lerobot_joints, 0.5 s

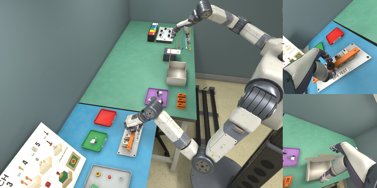R joints 93 35 -68 99 -117 95 -122, 599 -125 374, 0 0 -100, 100 0 0, 96, tips 15 -12 123, 21 106 124, 4 106 125, -13 107 122, -28 104 102. L joints 8 20 11 111 7 -88 19, 515 404 63, -1 1 -100, -89 -45 1, 36, tips 15 -21 124, 23 -72 126, 7 -72 125, -10 -40 66, -22 -40 59. Torso joints 718. Camera 81 846 886, 48 -56 -67, -76 -66 0
{"right_j1.pos": 93.3, "right_j2.pos": 34.7, "right_j3.pos": -68.3, "right_j4.pos": 99.3, "right_j5.pos": -116.7, "right_j6.pos": 95.0, "right_j7.pos": -121.8, "right_grip.pos": 100, "right_thumb_x.pos": 14.9, "right_thumb_y.pos": -12.0, "right_thumb_z.pos": 123.1, "right_index_x.pos": 21.1, "right_index_y.pos": 105.6, "right_index_z.pos": 124.2, "right_middle_x.pos": 4.0, "right_middle_y.pos": 106.3, "right_middle_z.pos": 125.3, "right_ring_x.pos": -12.5, "right_ring_y.pos": 106.7, "right_ring_z.pos": 121.6, "right_little_x.pos": -28.1, "right_little_y.pos": 104.4, "right_little_z.pos": 102.2, "left_j1.pos": 8.4, "left_j2.pos": 20.0, "left_j3.pos": 11.4, "left_j4.pos": 110.8, "left_j5.pos": 6.9, "left_j6.pos": -87.6, "left_j7.pos": 19.1, "left_grip.pos": 38, "left_thumb_x.pos": 15.0, "left_thumb_y.pos": -21.0, "left_thumb_z.pos": 124.2, "left_index_x.pos": 23.2, "left_index_y.pos": -72.2, "left_index_z.pos": 125.7, "left_middle_x.pos": 6.7, "left_middle_y.pos": -71.9, "left_middle_z.pos": 125.1, "left_ring_x.pos": -9.9, "left_ring_y.pos": -40.3, "left_ring_z.pos": 66.3, "left_little_x.pos": -21.7, "left_little_y.pos": -39.6, "left_little_z.pos": 59.4, "t1.pos": 718.5}

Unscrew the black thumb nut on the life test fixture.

{"right_j1.pos": 93.2, "right_j2.pos": 34.9, "right_j3.pos": -68.3, "right_j4.pos": 99.4, "right_j5.pos": -116.7, "right_j6.pos": 94.9, "right_j7.pos": -121.9, "right_grip.pos": 100, "right_thumb_x.pos": 14.9, "right_thumb_y.pos": -12.0, "right_thumb_z.pos": 123.1, "right_index_x.pos": 21.1, "right_index_y.pos": 105.6, "right_index_z.pos": 124.2, "right_middle_x.pos": 3.9, "right_middle_y.pos": 106.3, "right_middle_z.pos": 125.3, "right_ring_x.pos": -12.6, "right_ring_y.pos": 106.7, "right_ring_z.pos": 121.6, "right_little_x.pos": -28.1, "right_little_y.pos": 104.3, "right_little_z.pos": 102.2, "left_j1.pos": 9.2, "left_j2.pos": 37.2, "left_j3.pos": 11.4, "left_j4.pos": 97.3, "left_j5.pos": 57.1, "left_j6.pos": -80.8, "left_j7.pos": -33.3, "left_grip.pos": 28, "left_thumb_x.pos": 15.0, "left_thumb_y.pos": -26.0, "left_thumb_z.pos": 124.3, "left_index_x.pos": 24.2, "left_index_y.pos": -66.2, "left_index_z.pos": 125.7, "left_middle_x.pos": 6.7, "left_middle_y.pos": -66.9, "left_middle_z.pos": 125.1, "left_ring_x.pos": -9.9, "left_ring_y.pos": -40.3, "left_ring_z.pos": 66.4, "left_little_x.pos": -21.3, "left_little_y.pos": -39.5, "left_little_z.pos": 58.7, "t1.pos": 718.5}
